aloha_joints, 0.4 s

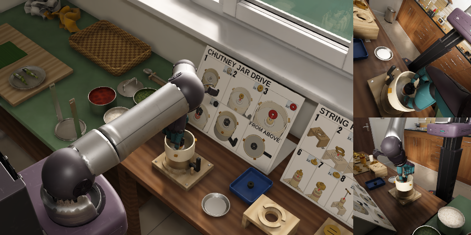R joints -3 85 48 57 129 -95 12, 523 171 127, 0 1 -100, -82 -57 -1, 25, tips 15 20 124, 15 74 125, 6 44 73, -10 41 62, -22 39 58. Torso joints 820. Base. Camera -172 -655 1313, 45 55 -71, 77 -64 0
[-0.046, 1.487, 0.843, 0.995, 2.252, -1.656, 0.216, 0.26, 0.015, 0.020, 0.124, 0.015, 0.074, 0.125, 0.006, 0.044, 0.073, -0.010, 0.041, 0.062, -0.022, 0.039, 0.058, 0.820, 0.000, 0.000, 0.000]

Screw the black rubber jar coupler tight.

[-0.099, 1.346, 0.759, 1.382, 1.781, -1.461, -0.339, 0.25, 0.015, 0.019, 0.124, 0.016, 0.074, 0.125, 0.006, 0.043, 0.074, -0.010, 0.041, 0.065, -0.021, 0.039, 0.060, 0.820, 0.000, 0.000, 0.000]
